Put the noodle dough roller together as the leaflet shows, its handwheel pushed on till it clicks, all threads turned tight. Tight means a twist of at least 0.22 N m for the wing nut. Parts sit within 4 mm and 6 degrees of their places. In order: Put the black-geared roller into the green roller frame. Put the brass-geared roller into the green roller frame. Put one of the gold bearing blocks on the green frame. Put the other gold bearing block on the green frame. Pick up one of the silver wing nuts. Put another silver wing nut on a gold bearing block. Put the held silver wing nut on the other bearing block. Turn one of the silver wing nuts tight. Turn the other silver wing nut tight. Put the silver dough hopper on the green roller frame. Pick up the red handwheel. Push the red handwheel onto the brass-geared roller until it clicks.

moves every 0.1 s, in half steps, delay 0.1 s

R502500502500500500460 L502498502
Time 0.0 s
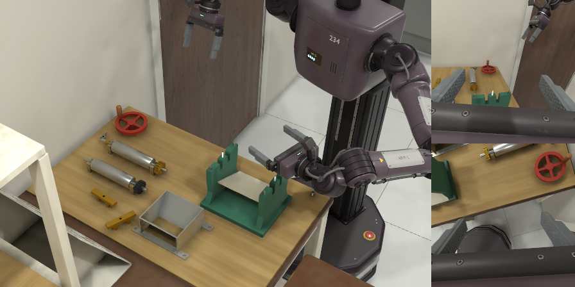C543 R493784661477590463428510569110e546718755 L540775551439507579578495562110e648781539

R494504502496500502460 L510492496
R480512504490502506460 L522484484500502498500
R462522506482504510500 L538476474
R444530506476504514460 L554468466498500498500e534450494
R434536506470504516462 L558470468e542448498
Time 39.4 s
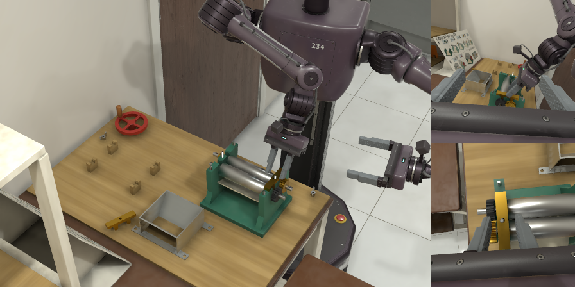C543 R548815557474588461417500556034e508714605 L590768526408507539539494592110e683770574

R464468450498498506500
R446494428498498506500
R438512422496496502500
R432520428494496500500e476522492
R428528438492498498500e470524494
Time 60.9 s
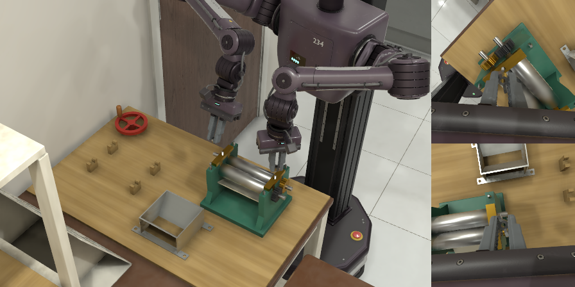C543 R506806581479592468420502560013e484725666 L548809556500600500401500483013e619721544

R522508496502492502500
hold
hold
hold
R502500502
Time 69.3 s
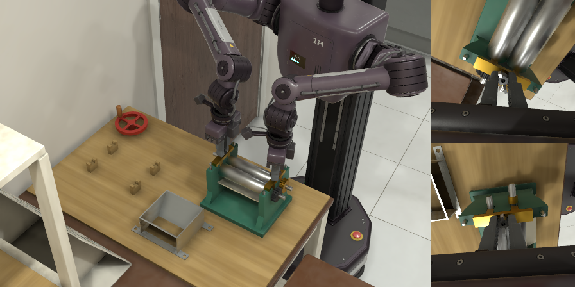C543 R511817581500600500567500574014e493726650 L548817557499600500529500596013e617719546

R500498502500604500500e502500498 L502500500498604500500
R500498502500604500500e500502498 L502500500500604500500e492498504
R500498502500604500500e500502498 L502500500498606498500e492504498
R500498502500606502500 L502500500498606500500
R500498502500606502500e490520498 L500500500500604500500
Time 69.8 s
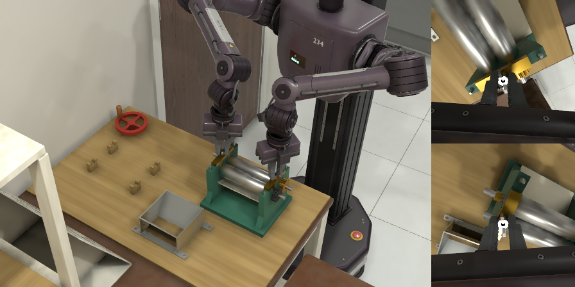C543 R511817581500600500599500484014e493726650 L548817557500600500596500526013e617720545

R500498502500582500529 L500500500498580500530
R500498502500538500500 L500500500498538500500
hold
hold
L502498502500500500500
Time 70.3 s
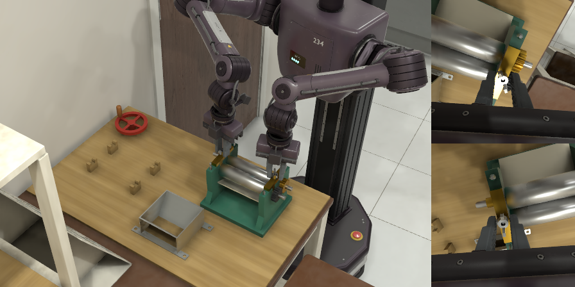C543 R511817581500600501574500433026e491729650 L548817556500600500596500470030e617718547

hold
R502498504498474500500 L500498504500476500500
R500498504500430500500 L500498504500430500500
R500500502500402500500e516476496 L500498502500400500500
R502500500500392500500 L500498502500392500500
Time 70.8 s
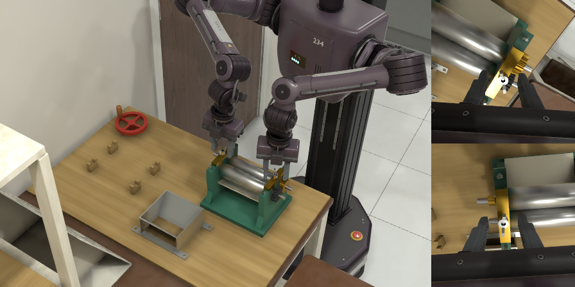C543 R511817581500600500589500454043e491728650 L548817557500600500600500494043e617719546

R502498502500390500500 L502498502500392500500e496516492
R502498504500390500500 L502498502500390500500
R500498504500392500500e520474498 L500500504500390500500
R500498504500392500500 L500498504498390500500
R500498502500390500500 L500498502498392500500
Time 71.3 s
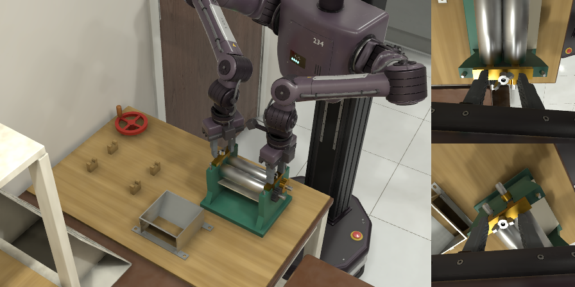C543 R511817581500600500585500553043e496720650 L548817556500600500555500583043e618724543

R500500502500390500500e524476496 L500500502500392500500e498514494
R500498502500392500500 L502500502500390500500e498498502
R502498502500392500500 L502498502500390500500e498494504
R500498504500392500500 L500496504500392500500
R500498504500392498500e510492496 L500498504500392500500e496504498
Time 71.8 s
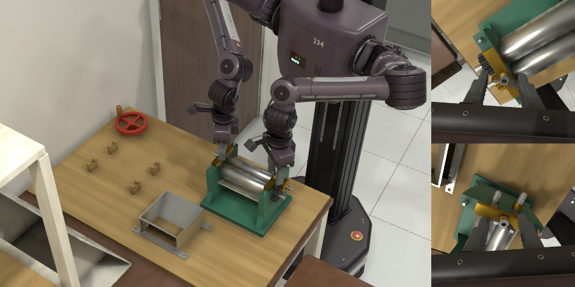C543 R511817581500600500497500600043e503713650 L548817556500600500456500590043e618726542

R500498502500392498500e498502498 L500500502498390500500e496494502
R500500502500390500500e494508498 L500498502498390500500
R500500504498390500500 L500498504500390500500e496502500
R500498502500390500500e502500498 L500500502500390500500e496494502
R502498502500390500500e496506496 L502498502500392500500
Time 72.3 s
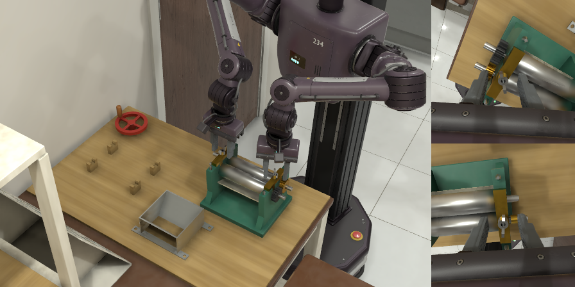C543 R511817581500600500412500548043e505711650 L548817556500600500400500507043e618726542

R500500504500392500500e496506496 L502498502500392500500e498510496
R500500502500392500500e500502496 L500500502500390500500e496498502
R500498502500390500500e500504496 L500498504500390500500
R500498504500390500500e502502496 L500498504500390500500e496504498
R502498504500392498500e502500496 L500500502500392500500e494496502
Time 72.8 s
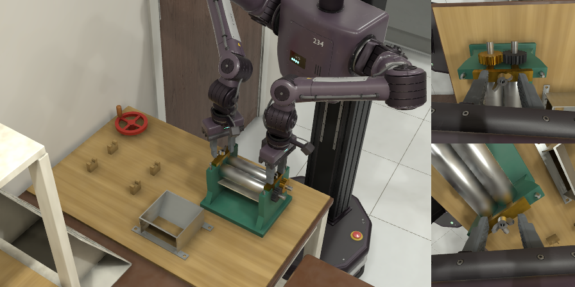C543 R511817581500600500415500448043e504712650 L548817556500600500444500417043e618726542

R502498502500392500500e502502496 L500498502500392500500e494496502
R500500502500390500500e498506496 L500498504500390500500
R500500504500390500500 L502498504500390500500
R500498502500390500500 L502498502500390500500e498508496
R500498502500416500500 L500500502500416500500e496490504
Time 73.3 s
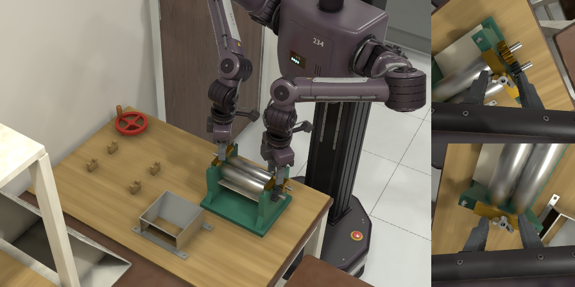C543 R511817581500600500502500400043e505711650 L548817557500600500543500410043e618728541

R500498504500460500500 L500498502500460500500
hold
hold
hold
R502498502500500500460 L502498502500500500460
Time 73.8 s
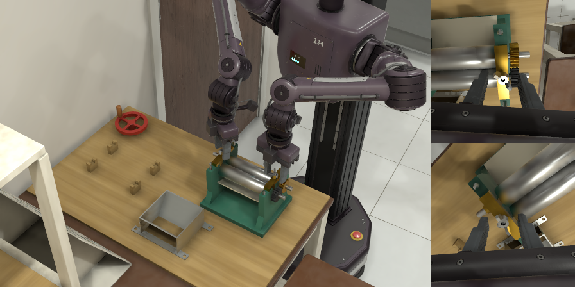C543 R511817581500600500540500408043e509708650 L548817556500600500574500433043e617727542

R502498502500500500460 L502498504500500500460
R500498502500500500460 L502498504498500500460
L500500502498500500463
R500500504500500500473 L500500502
hold
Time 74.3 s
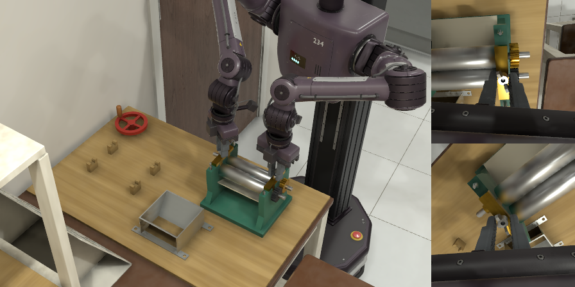C543 R511817581500600500540500408014e509708650 L548817557500600500574500433014e617726542

hold
hold
R502500502500526500500 L502500502500526500500
R502500502500570500500 L502500502500570500500e496490506
R502500502500600500500 L500500502500600500500
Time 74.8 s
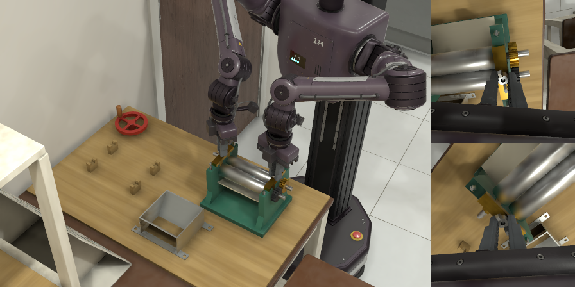C543 R511817581500600500525500403013e508709650 L548817557500600500563500422013e618726542

R502500502500608500500 L500500502500608500500e494484510
R502500502500610500500 L500500502500608500500
R502500502498610500500 L502500502500610500500
R502500502498610500500 L502498502500610500500e492480512
R502500500500610500500 L502498502500608500500
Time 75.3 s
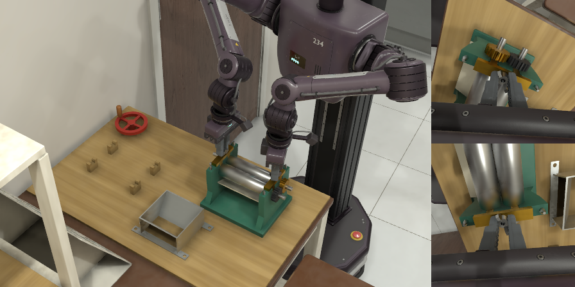C543 R511817581500600500430500428013e500716650 L548817557500600500466500406013e618722544

R500500500500608500500 L502498502498608500500e494496504
R500500500498608500500 L500498502498610500500
R500500500498610502500 L500498500500610500500
R500500500500610502500 L500498500500610500500e494504498
R500500500500610500500e490518496 L500498500498610500500
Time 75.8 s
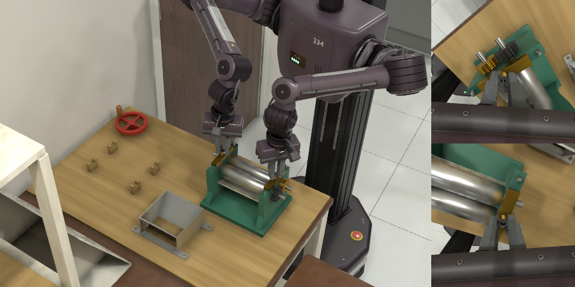C543 R511817581500600501403500524013e494724650 L548817557500600500402500482013e617719546

R500498500498610500500e496508498 L500498500498608500500e496500500
R498498500498610502500e500504498 L500498500500608500500e496508496
R498498500500610502500e502502496 L500498500500610500500
R498498502500610502500e504496496 L500498500498610500500e496502500
R498498502500608502500e502502496 L500498500498610500500
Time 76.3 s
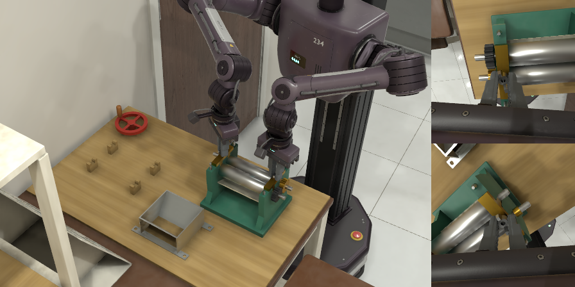C543 R512817581500600500473500596013e493726650 L548817557500600500435500576013e617719546

R498498502500610502500e502500498 L500498502500610500500
R498498502500610502500e500502498 L500498502500610500500e498506496
R498498502500610502500e502500496 L500498502500610500500
R498498502500610500500e502500498 L500498502500608500500e498502498
R498498504500610500500e504498498 L500498502500610502500e498506498
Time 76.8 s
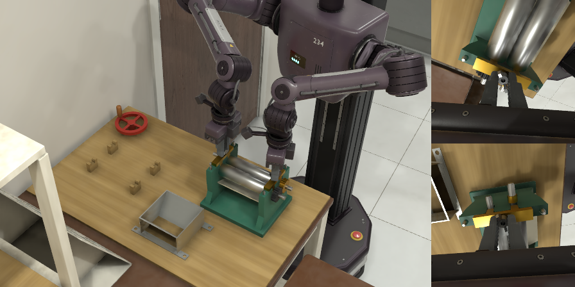C543 R512817581500600500569500572013e493726650 L548817557500600500533500594013e617719546

R498498504500610502500e502502496 L500498502500610500500
R498498504500610502500e502500496 L500498502498610500500e496502500
R500498504500608500500 L500498502500610500500
R500498504500608500500e500504496 L500498502500610500500
R500498504500610500500e502500496 L500498502498608500500
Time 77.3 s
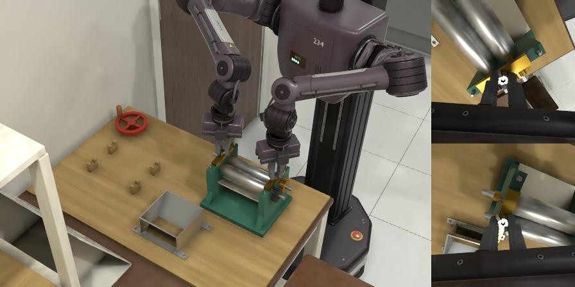C543 R511817581500600500597500476013e492727650 L548817557500600500598500519013e617720546

R500498504500586500530 L500498502500584500530
R500498504500540500500 L500498502500540500500
hold
hold
L502498502
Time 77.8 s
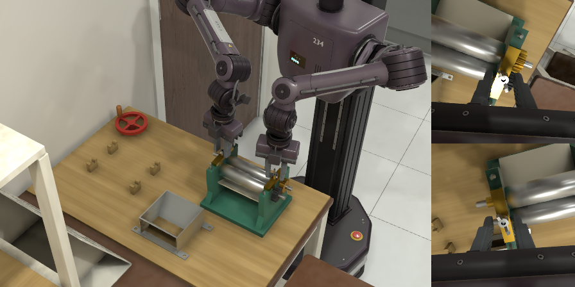C543 R511817581500600500574500433036e492728650 L548817556500600500596500471037e616717548

hold
R502498502500476500500 L502498502500476500500
R502498502500432500500 L502500502500432500500
R502500502500400500500e516476498 L500500502500400500500
R500500502500390500500 L500498504500392500500
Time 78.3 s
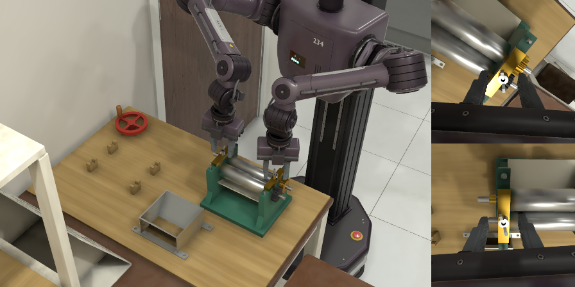C543 R511817581500600500593500462043e492726650 L548817556500600500600500504043e617718547

R500498502500390500500 L500498504500392500500
R502498504500390500500e520476498 L502498502498390500500
R502498504500392500500 L502498502498390500500
R500498502500392500500e524474496 L500498504500392502500
R500498502500392500500 L500500502500392502500
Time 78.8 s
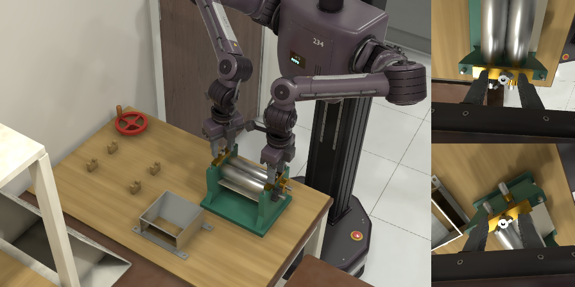C543 R511817581500600500579500561043e497719650 L548817557500600500546500589043e617724543

R500498502500390500500 L502500502500390500500e496512494
R500500502500390500500 L500498502500390500500
R500498504500392500500 L500498502500390500500e494496502
R500498504500392500500e512490498 L500500504500392500500
R500498504500392500500e500502498 L500498504500392500500e494504500
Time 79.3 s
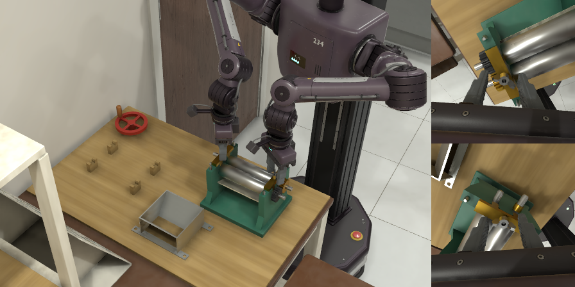C543 R511817581500600501487499599043e504712650 L548817556500600500447500585043e618726542

R500500502500392498500e496508498 L500498502500390500500e496496504
R500500502500390498500e498504498 L500498502500390500500
R500498502500390500500e502500496 L502498504500392500500
R502498502498390500500e502500496 L502498504500390500500e496498500
R502498502500390500500e500502498 L500498502500390500500e494492504
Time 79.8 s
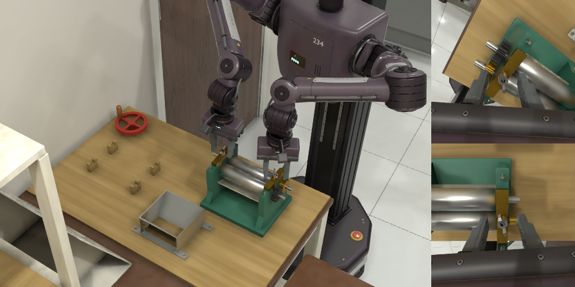C543 R511817581500600500408500538043e504712650 L548817556500600500400500497043e618727541

R500498504500392500500e500504496 L500498502500392500500
R500500504500392500500e500504496 L500500502500390500500e494500502
R500500502500390500500e498506496 L500500502500390500500e494496504
R500498502500390500500 L500498504500392500500
R500498502500392500500e502500496 L502498504500392500500e496506498
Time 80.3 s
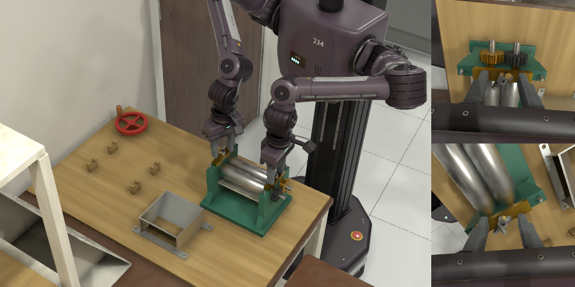C543 R511817581500600500421500439043e504712650 L548817556500600500453500412043e618726542

R500498504500392500500e494506496 L502498502500390500500e494494504
R500500504500390498500e496506496 L500498502500390500500
R500500504500390500500e502502496 L500498502500390500500
R500498502500392500500 L500498502500392500500
R502498502500416500500 L500498504500416500500
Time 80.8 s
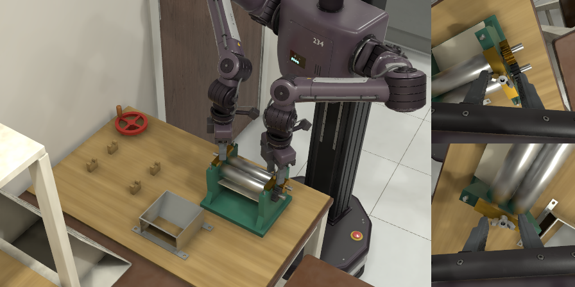C543 R511817581500600500512500401043e505711650 L548817556500600500553500415043e618727541

R502498502500460500500 L502500504500460500500
hold
L500498502
Le496494504
R500498504500500500500
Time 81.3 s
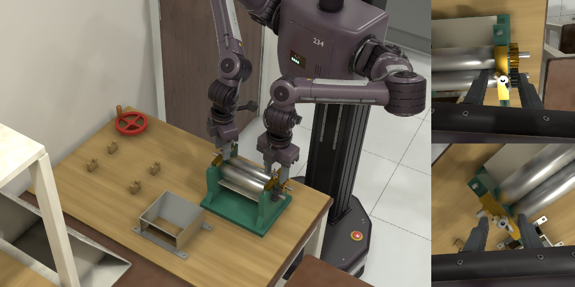C543 R511817581500600500539500408043e507709650 L548817556500600500574500433043e618730540

hold
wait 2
R500500502500500500460 L500498502500500500460
R500500502500500500460 L500498502500500500460
R500498502500500500460 L500500504500500500460
hold
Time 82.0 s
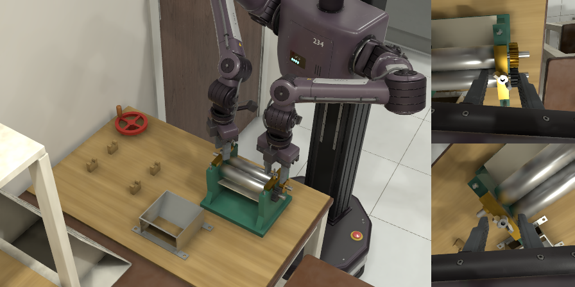C543 R511817581500600501540500408043e507709650 L548817556500600500574500433043e618729541

L500498504500500500463
R502500504498500500468
L502498502
R500498502500500500500
R500498502500508500500 L502498502500508500500
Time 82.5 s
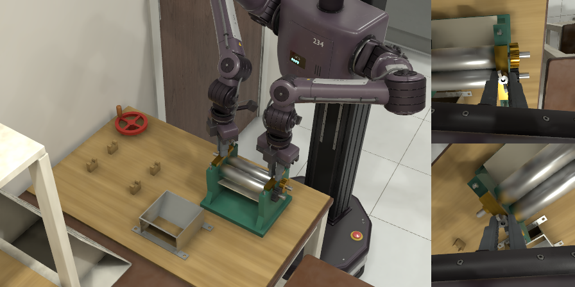C543 R511817581500600500540500408013e507709650 L548817556500600500574500433013e618729541

R500498502500546500500 L502498502500546500500
R500498502500588500500 L502498502498586500500e494486506
R500498502500606500500 L502498502498606500500
R500498502500610500500 L502498502500610500500
R502498502500610500500 L502498502500610500500e494482510
